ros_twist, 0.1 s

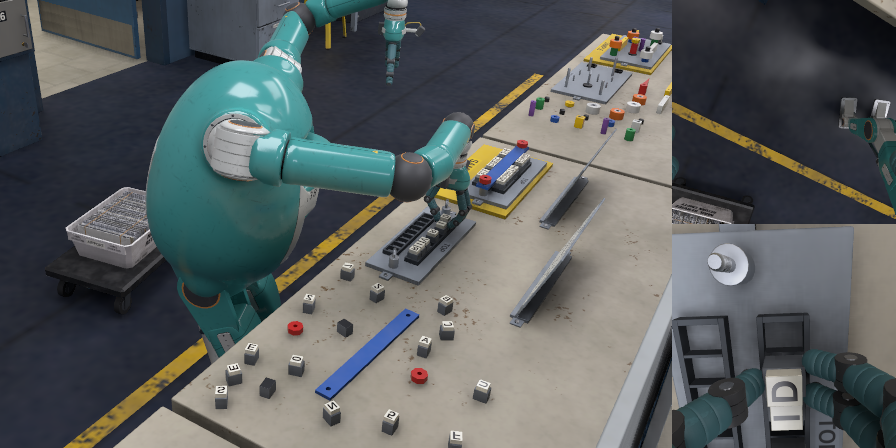R 457 76 47, 0 1 -100, 92 -39 -1, 21, tips 0 -19 145, 12 19 146, -12 19 147. L 276 517 248, 1 0 -100, 3 -100 0, 126, tips 0 75 145, 12 -74 147, -12 -74 147. Base. Camera 375 -1540 954, -10 86 -51, 99 14 4

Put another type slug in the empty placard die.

right_twist: {linear: {x: -0.001, y: 0.000, z: -0.018}, angular: {x: 0.00, y: 0.00, z: 0.00}}
right_gripper: {position: 0.007}
right_thumb: {thumb_x: 0.000, thumb_y: 0.000, thumb_z: 0.000}
right_index: {index_x: 0.000, index_y: 0.000, index_z: 0.000}
right_middle: {middle_x: 0.000, middle_y: 0.000, middle_z: 0.000}
left_twist: {linear: {x: 0.000, y: 0.000, z: 0.000}, angular: {x: 0.00, y: 0.00, z: 0.00}}
left_gripper: {position: 0.126}
left_thumb: {thumb_x: 0.000, thumb_y: 0.000, thumb_z: 0.000}
left_index: {index_x: 0.000, index_y: 0.000, index_z: 0.000}
left_middle: {middle_x: 0.000, middle_y: 0.000, middle_z: 0.000}
cmd_vel: {linear: {x: 0.000, y: 0.000}, angular: {z: 0.00}}
